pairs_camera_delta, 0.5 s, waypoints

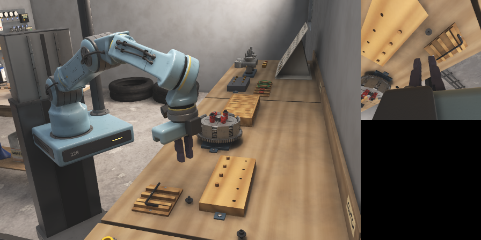R 16 79 780, 11 94 32, -76 29 -58, 15. Base. Camera 460, -5 -93 -35

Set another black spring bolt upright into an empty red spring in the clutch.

position x=-4 y=+62 z=-2 rotation rx=-3.6 ry=-28.9 rz=-11.2 | base forward=+0 left=+0 turn_left=+0.0
